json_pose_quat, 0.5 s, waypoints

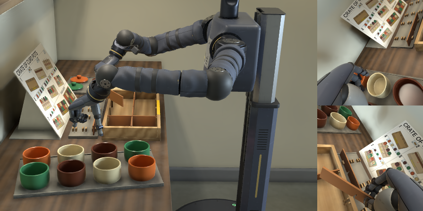R 531 8 126, 1 0 -100, 80 61 0, 0, tips 15 39 124, 24 53 126, 6 54 125, -10 43 56, -22 42 51. L 543 453 152, 0 0 -100, -83 56 0, 66, tips 15 9 124, 15 -102 125, 7 -43 74, -10 -40 66, -21 -39 60. Base. Camera 327 1789 762, -1 -93 -37, -100 0 2
{"right": {"position": [0.531, 0.008, 0.126], "rotation": [0.002, 0.444, 0.896, 0.002], "gripper": 0.000, "thumb": [0.015, 0.039, 0.124], "index": [0.024, 0.053, 0.126], "middle": [0.006, 0.054, 0.125], "ring": [-0.010, 0.043, 0.056], "little": [-0.022, 0.042, 0.051]}, "left": {"position": [0.543, 0.453, 0.152], "rotation": [0.001, -0.468, 0.884, 0.002], "gripper": 0.066, "thumb": [0.015, 0.009, 0.124], "index": [0.015, -0.102, 0.125], "middle": [0.007, -0.043, 0.074], "ring": [-0.010, -0.040, 0.066], "little": [-0.021, -0.039, 0.060]}, "base": [0.000, 0.000, 0.000]}

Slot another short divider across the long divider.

{"right": {"position": [0.476, 0.015, 0.125], "rotation": [0.000, 0.155, 0.988, -0.002], "thumb": [0.016, 0.051, 0.120], "index": [0.022, 0.047, 0.123], "middle": [0.006, 0.049, 0.122], "ring": [-0.011, 0.043, 0.056], "little": [-0.021, 0.041, 0.051]}, "left": {"middle": [0.006, -0.043, 0.074], "little": [-0.021, -0.039, 0.059]}}
